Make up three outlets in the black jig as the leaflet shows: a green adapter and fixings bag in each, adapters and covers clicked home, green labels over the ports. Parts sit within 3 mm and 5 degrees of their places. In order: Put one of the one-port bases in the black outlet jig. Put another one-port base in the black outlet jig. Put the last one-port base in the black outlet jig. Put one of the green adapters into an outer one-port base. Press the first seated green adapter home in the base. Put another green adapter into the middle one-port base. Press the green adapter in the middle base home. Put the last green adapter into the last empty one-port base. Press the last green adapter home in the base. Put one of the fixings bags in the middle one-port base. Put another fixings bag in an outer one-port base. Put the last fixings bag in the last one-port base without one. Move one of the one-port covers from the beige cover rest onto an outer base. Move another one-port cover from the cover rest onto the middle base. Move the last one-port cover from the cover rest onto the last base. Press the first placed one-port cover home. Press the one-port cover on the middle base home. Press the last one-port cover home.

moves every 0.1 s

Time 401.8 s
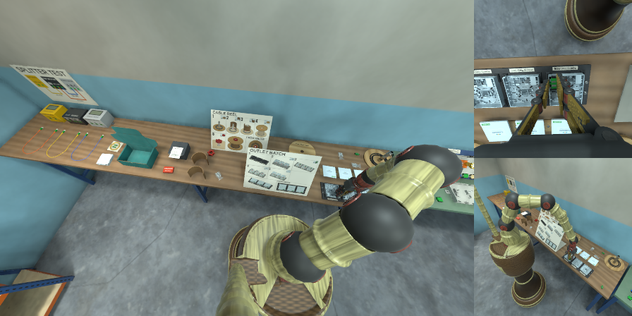C560 R663745327500600499401500515017e617587296

hold
R498498500
R498500500
R499501499
hold
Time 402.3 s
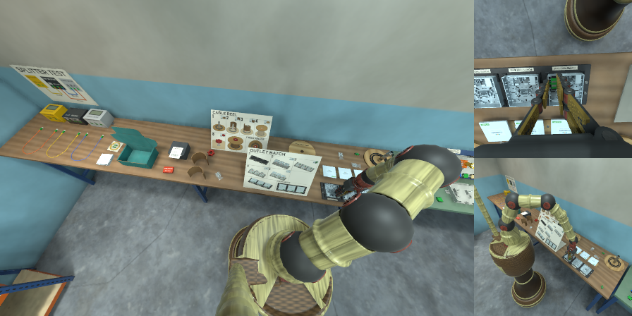C560 R663746327500600500401500515017e617587296

R499499499
hold
hold
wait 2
Re497504498
hold
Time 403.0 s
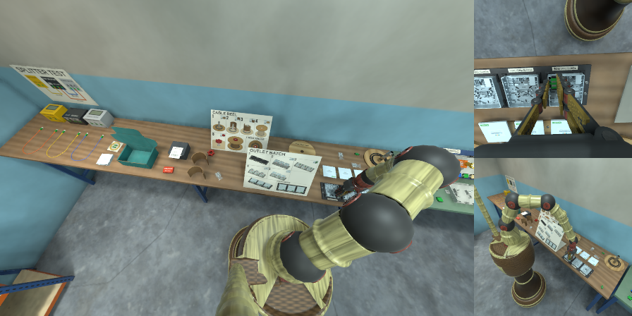C560 R663746327500600500401500515017e617587296

R499497499
hold
hold
R499497499
hold
R499497499
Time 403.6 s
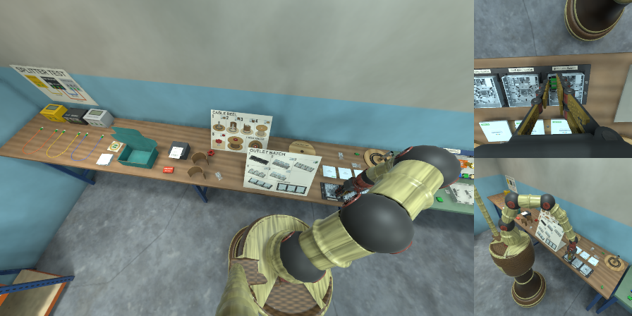C560 R663745327500600500401500515017e616587295

hold
R499500499
R499502499
hold
R499499499
